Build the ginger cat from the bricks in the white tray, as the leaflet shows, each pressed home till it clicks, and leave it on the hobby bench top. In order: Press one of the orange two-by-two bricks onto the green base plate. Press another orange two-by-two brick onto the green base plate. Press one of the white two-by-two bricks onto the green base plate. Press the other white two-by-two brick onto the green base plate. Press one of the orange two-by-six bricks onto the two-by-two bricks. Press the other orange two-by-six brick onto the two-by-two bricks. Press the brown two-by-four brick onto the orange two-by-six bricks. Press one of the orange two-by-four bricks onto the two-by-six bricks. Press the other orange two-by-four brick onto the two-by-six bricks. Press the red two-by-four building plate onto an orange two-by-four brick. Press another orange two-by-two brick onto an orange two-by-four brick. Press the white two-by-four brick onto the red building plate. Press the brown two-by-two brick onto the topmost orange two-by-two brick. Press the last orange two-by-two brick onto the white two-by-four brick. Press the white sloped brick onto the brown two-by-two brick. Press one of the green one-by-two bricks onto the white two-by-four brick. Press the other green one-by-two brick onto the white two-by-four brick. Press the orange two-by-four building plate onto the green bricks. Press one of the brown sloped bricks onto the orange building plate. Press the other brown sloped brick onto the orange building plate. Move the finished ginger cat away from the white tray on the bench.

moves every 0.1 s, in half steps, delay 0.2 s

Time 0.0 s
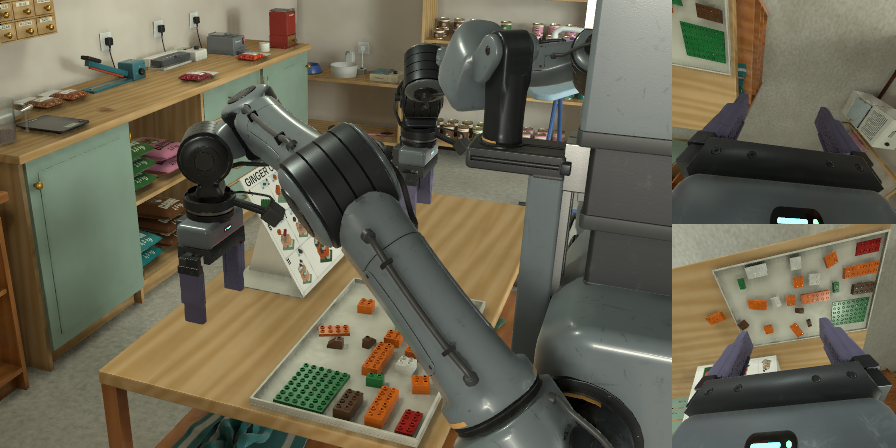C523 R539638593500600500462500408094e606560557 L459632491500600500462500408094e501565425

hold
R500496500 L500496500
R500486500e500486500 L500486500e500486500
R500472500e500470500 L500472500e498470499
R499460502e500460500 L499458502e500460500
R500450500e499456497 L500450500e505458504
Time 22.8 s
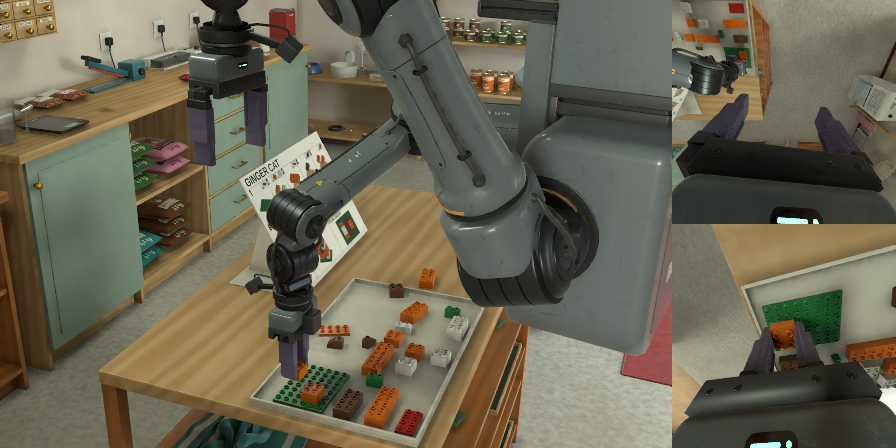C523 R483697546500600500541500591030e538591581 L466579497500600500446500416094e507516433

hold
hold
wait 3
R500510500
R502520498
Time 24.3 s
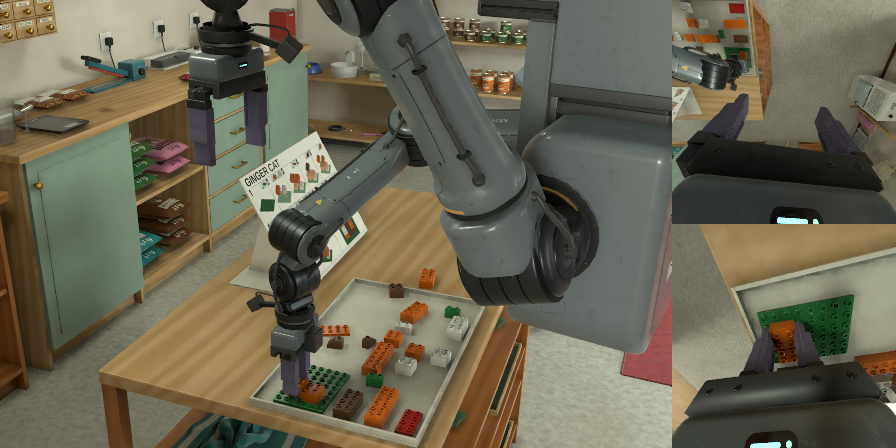C523 R484704546500600500541500591030e537595579 L466579497500600500446500416094e507516433

R500510500
R500514500
R500514500
R500514500
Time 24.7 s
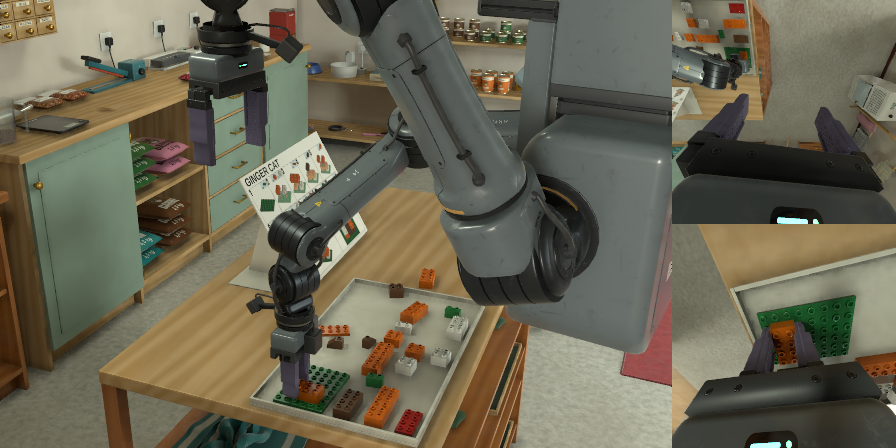C523 R483705546500600500541500591030e537596579 L466579497500600500446500416094e507516433

hold
hold
R500508500
R500502500500500500510
R500500500500500500508
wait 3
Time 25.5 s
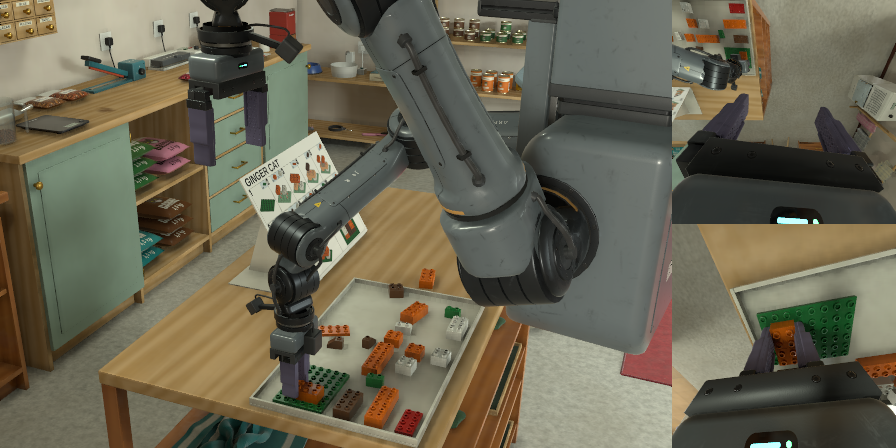C523 R483705546500600500541500591040e537596579 L466579497500600500446500416094e507516433

hold
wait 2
R500484500
R504468501
R519454509
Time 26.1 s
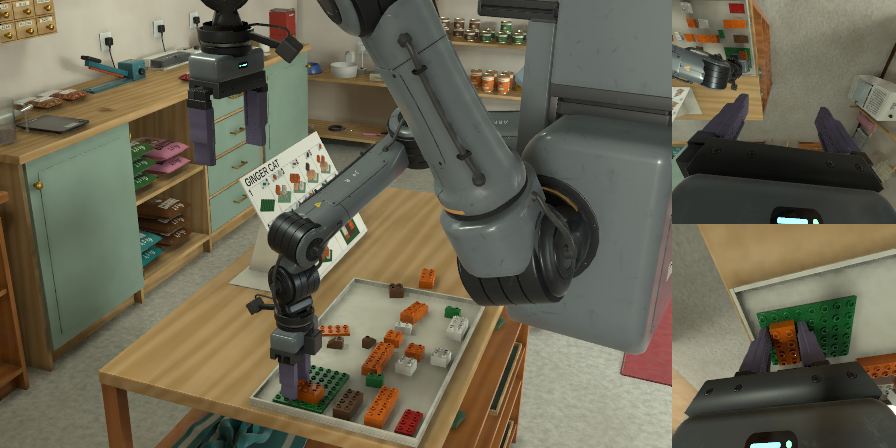C523 R483702545500600500541500591038e537595579 L466579497500600500446500416094e507516433

R540452517
R568468530500502500500
R595488539
R612498546498502498500
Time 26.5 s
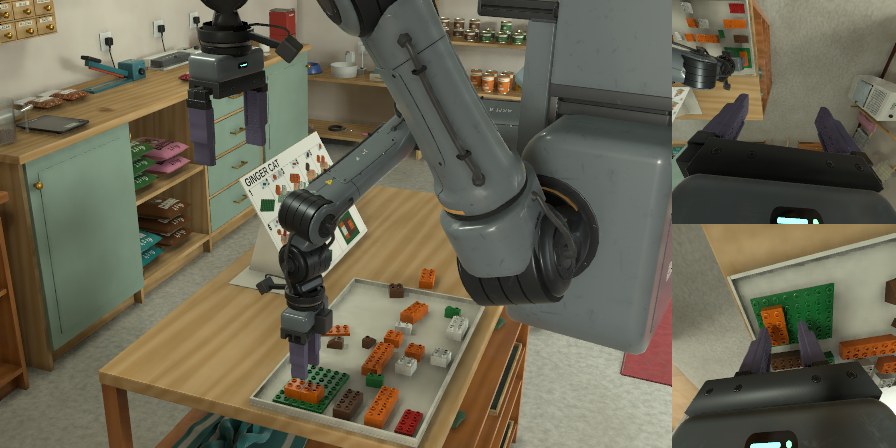C523 R492694549499600500541500591038e543588589 L466579497500600500446500416094e507516432

R615502548498504498500e569484581
R617502549
R614502548500502500500
R597512539500502500500
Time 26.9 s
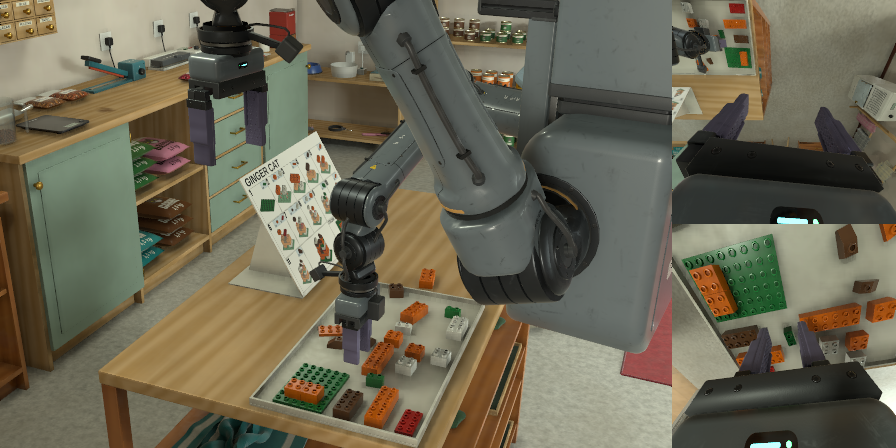C523 R521694561500600500543500590038e558585607 L466579497500600500446500416094e507516432

R574520529500502498500
R544526518500502498500
R519526509
R504514503
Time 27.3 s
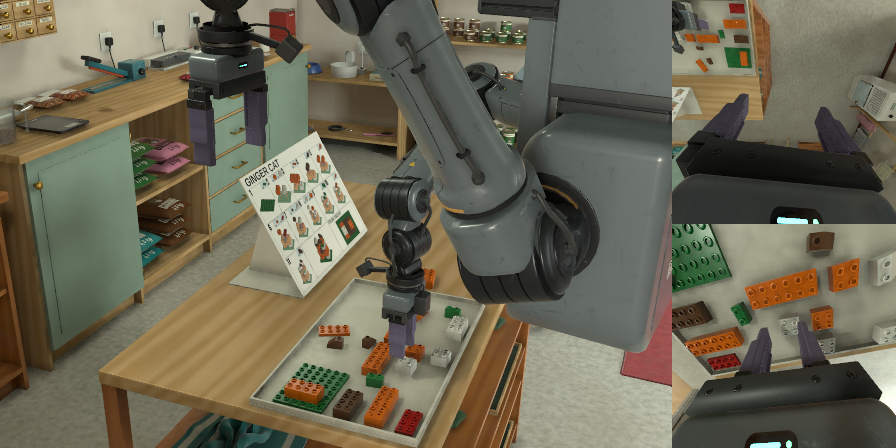C523 R534698566500600500545500589038e570587616 L466579497500600500446500416094e507516432

R500504500
hold
hold
hold
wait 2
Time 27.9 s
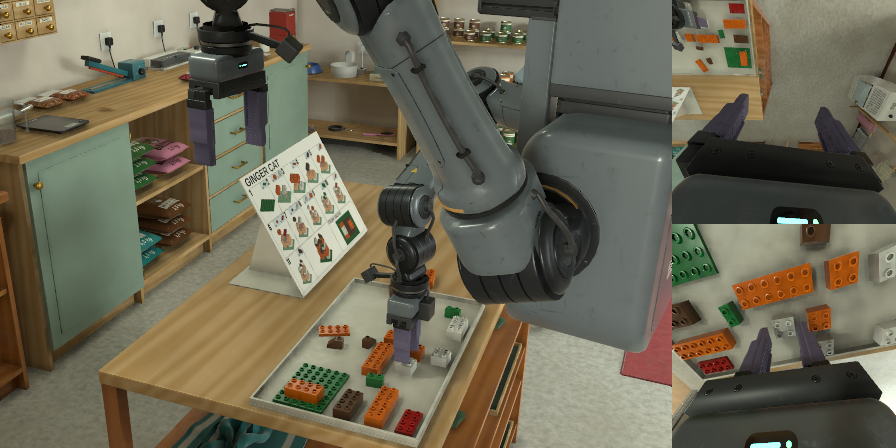C523 R535700567500600500545500589038e570589616 L466579497500600500446500416094e507516432

hold
R500506500
R500512500
R502522500
R500528500
R500524500
R500514500
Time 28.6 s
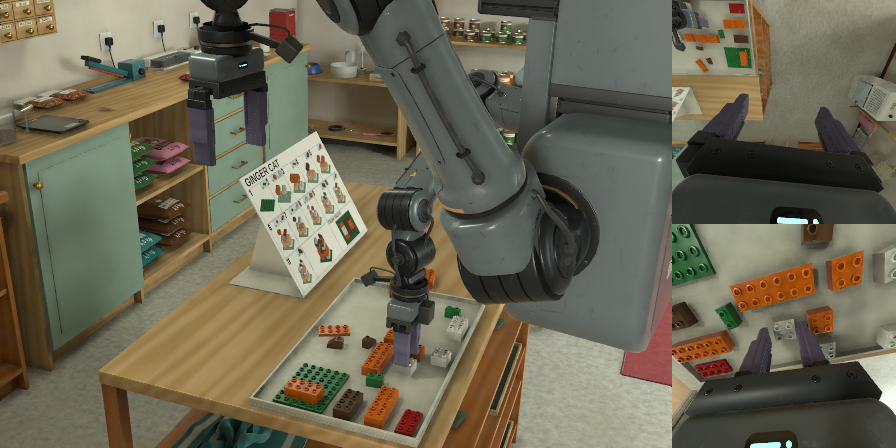C523 R535704567500600500545500589038e569592616 L466579497500600500446500416094e507516432

R500506500
hold
hold
R500500500500500500462
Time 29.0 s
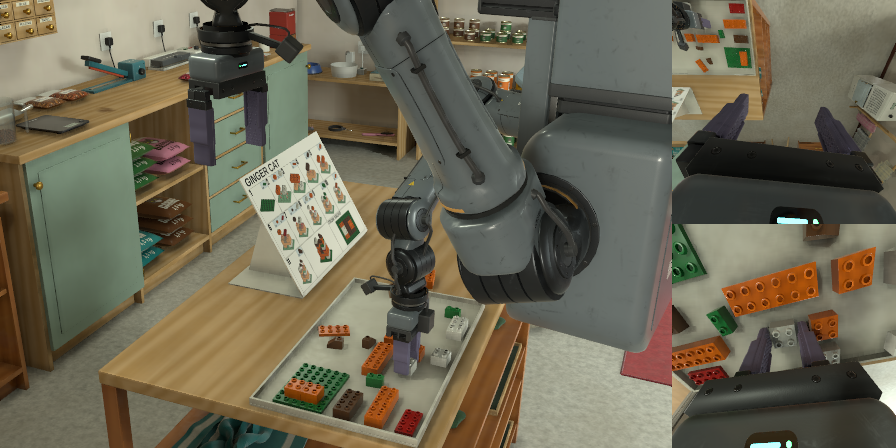C523 R535706567500600500545500589038e569593616 L466579497500600500446500416094e507516432

hold
hold
hold
hold
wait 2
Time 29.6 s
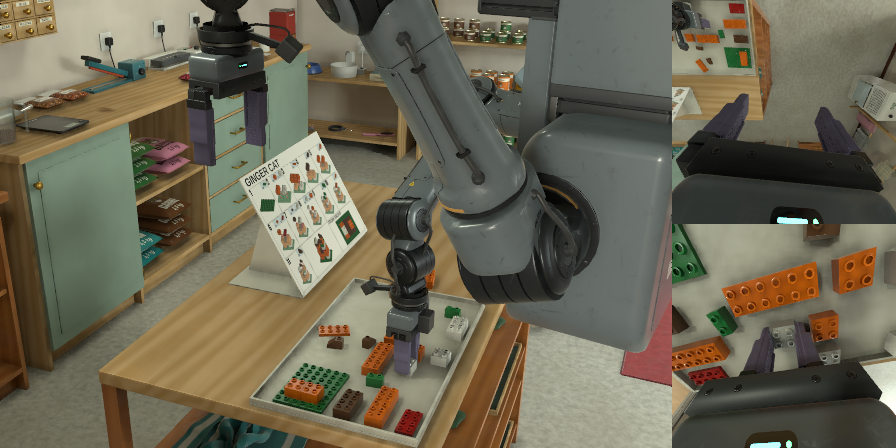C523 R535706567500600500545500589030e569593616 L466579497500600500446500416094e507516432

hold
R498486500e496486497
R492470499
R473448493
R449434487500498500500
R422440481
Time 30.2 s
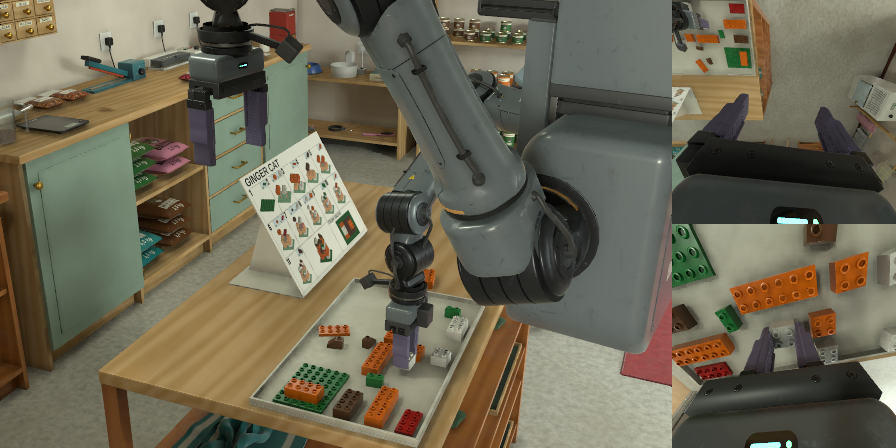C523 R532700566500600500545500589030e568589615 L466579497500600500446500416094e507516432

R403458473500496500500
R396480470500496500500e433486442
R397500472500496500500
R415520477
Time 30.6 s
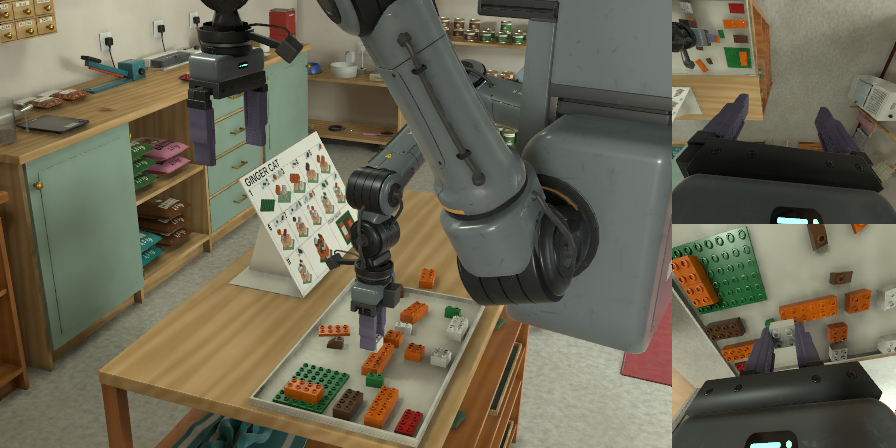C523 R512690561500600500542500591030e556583606 L466579497500600500446500416094e507516432

R440532484
R467530490
R486522498
R496514499
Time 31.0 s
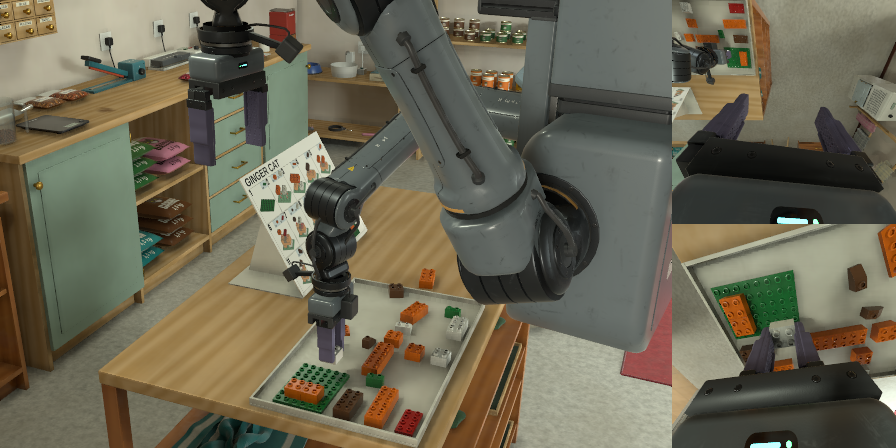C523 R498696557500600500541500591030e547588596 L466579497500600500446500416094e507516432

R500504500500498500500
R500500500
hold
R500500500
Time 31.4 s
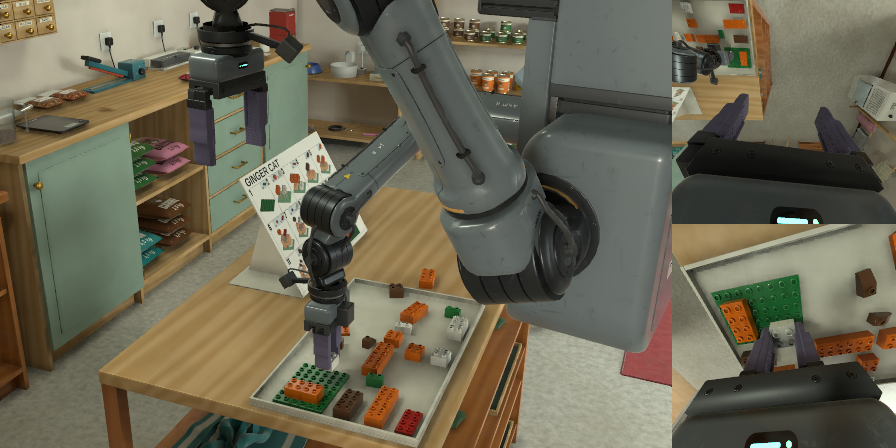C523 R498697557500600500541500591030e547589595 L466579497500600500446500416094e507516432

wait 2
R500508500
R500518500
R500522498
R500522498
R500518500
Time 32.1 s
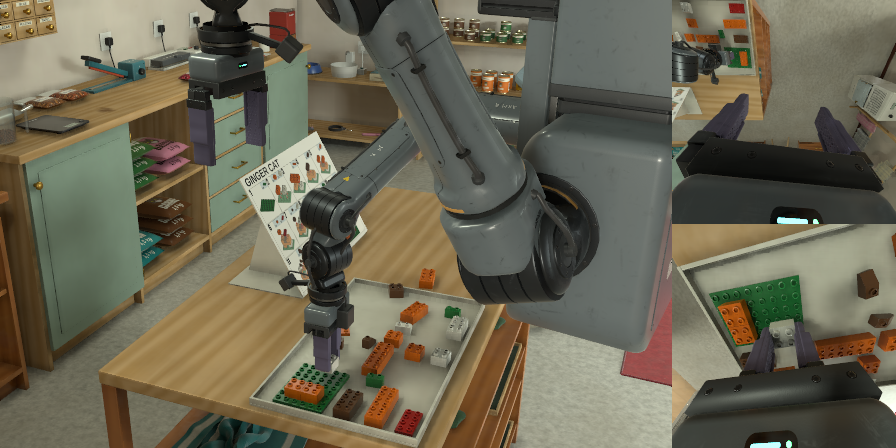C523 R498700557500600500541500591030e546591595 L466579497500600500446500416094e507516432

R500512500
R500508500
R500508500
R500508500
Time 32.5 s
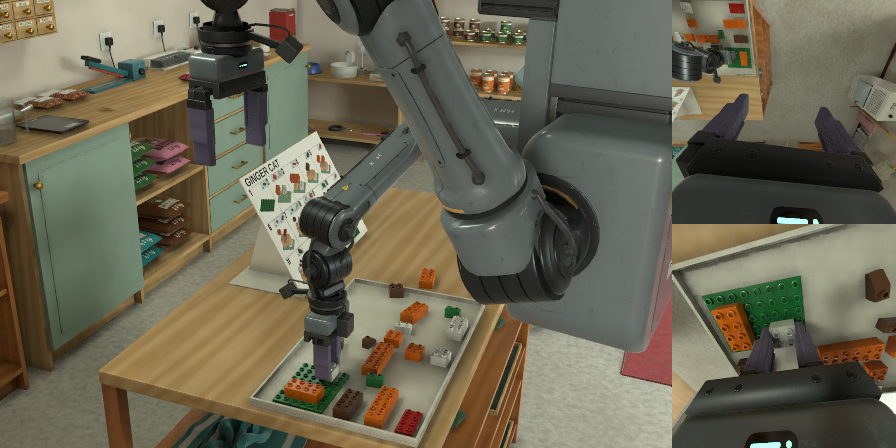C523 R498703557500600500541500591030e546593594 L466579497500600500446500416094e507516432

R500508500
R500510500
R500514500
R500516500
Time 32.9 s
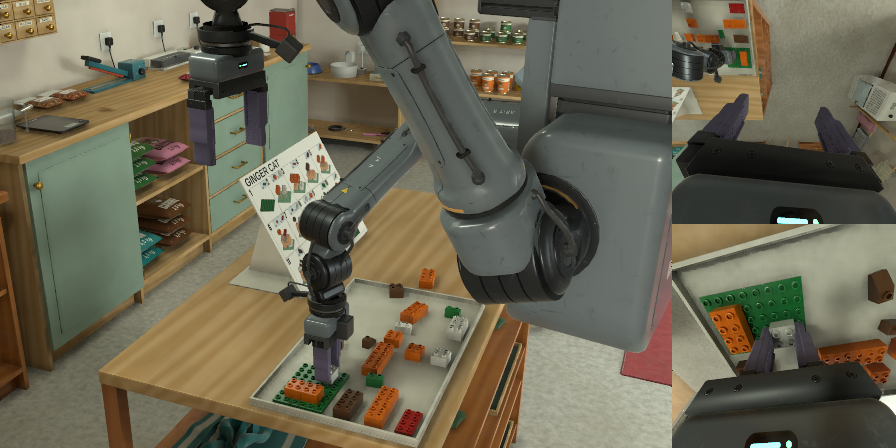C523 R497704557500600500541500591030e546593594 L466579497500600500446500416094e507516432

R502514500
R502516500
hold
hold
R500508500
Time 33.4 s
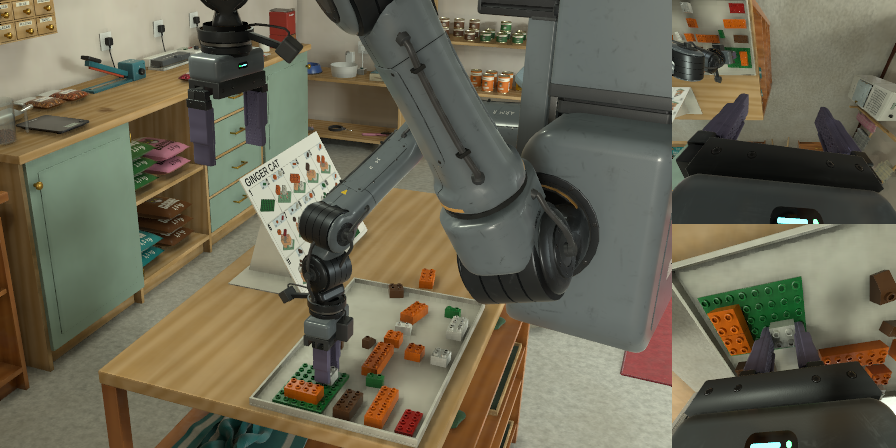C523 R497705557500600500541500591030e546594594 L466579497500600500446500416094e507516432

R500502500500502500510
R500500500500502500508
R500500500500500500500
hold
hold
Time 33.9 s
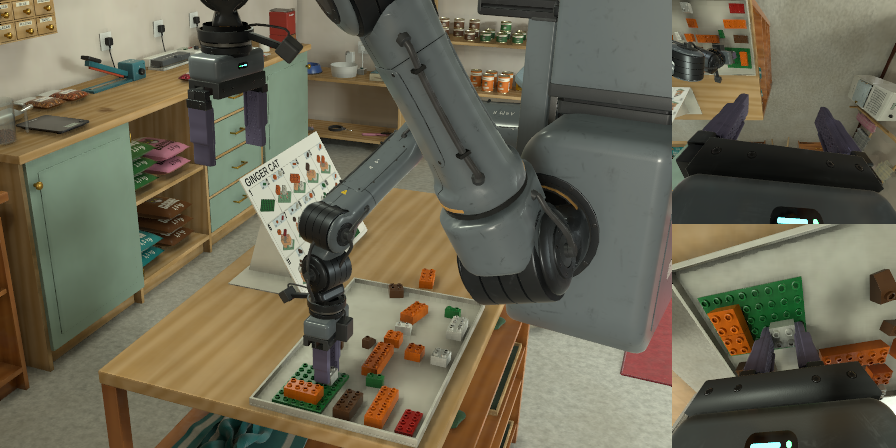C523 R497705557500600500541500591038e546594594 L466579497500600500446500416094e507516432

hold
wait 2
R500484500
R504466501
R519454507
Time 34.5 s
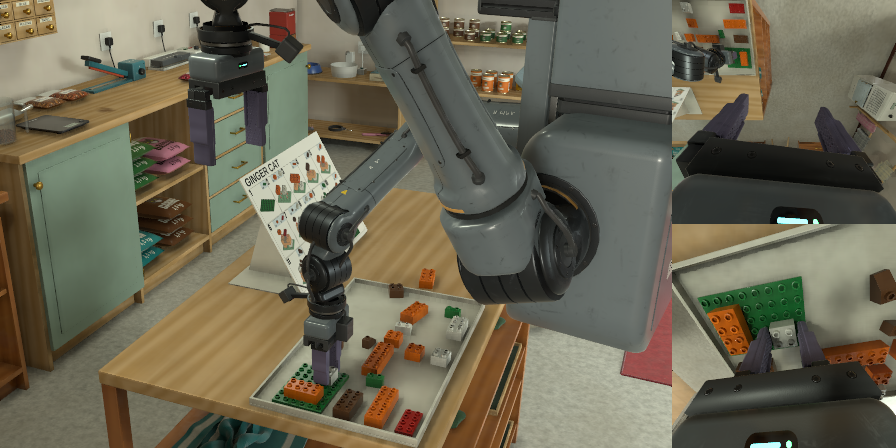C523 R497702557500600500541500591038e546593594 L466579497500600500446500416094e507516432

R542452513
R575468525e548470553
R602490534e564476566
R617500538 Le504500501
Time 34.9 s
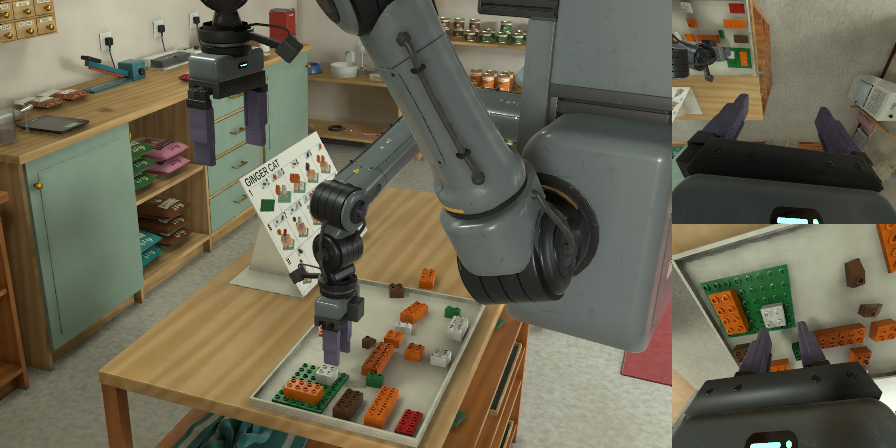C523 R507694560500600500541500591038e553586602 L466579497500600500446500416094e507516432

R621500539
R625502540
R617500538
R600510531e591520546
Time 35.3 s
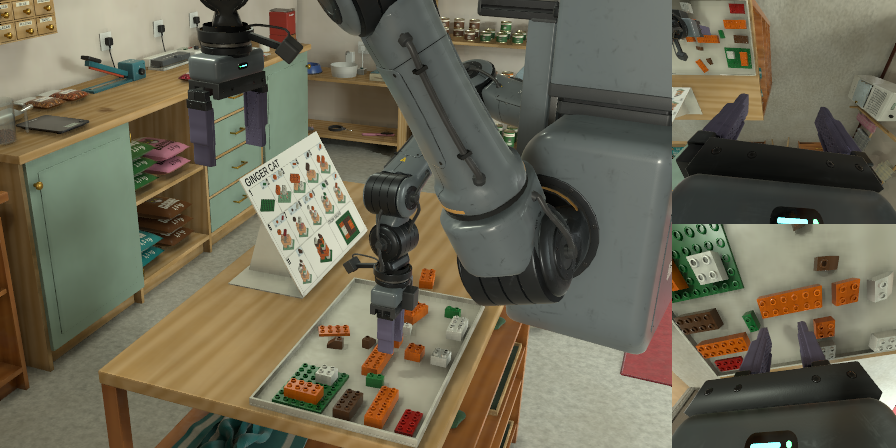C523 R537694570500600500541500591038e572584617 L466579497500600500446500416094e507516433

R579520526500502500500e575528533
R548526514e544522518
R519524507e515516505
R506516501e502512502
